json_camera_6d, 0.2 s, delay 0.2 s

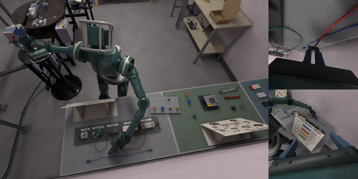R -601 -159 913, 55 80 23, -50 54 -68, 110. L -192 512 1059, -61 68 41, 54 74 -40, 12. Base. Camera 2099, 3 -48 -88
{"right": {"position": [-0.601, -0.159, 0.913], "rotation": [0.669, -0.259, -0.697, -0.499, 0.538, -0.679], "gripper": 0.110}, "left": {"position": [-0.192, 0.512, 1.059], "rotation": [0.578, 0.022, 0.816, 0.543, 0.736, -0.404], "gripper": 0.012}, "base": [0.000, 0.000, 0.000]}

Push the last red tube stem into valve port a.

{"right": {"position": [-0.601, -0.159, 0.913], "rotation": [0.669, -0.259, -0.696, -0.499, 0.538, -0.679], "gripper": 0.110}, "left": {"position": [-0.168, 0.465, 1.032], "rotation": [0.771, 0.098, 0.629, 0.346, 0.765, -0.543], "gripper": 0.000}, "base": [0.000, 0.000, 0.000]}
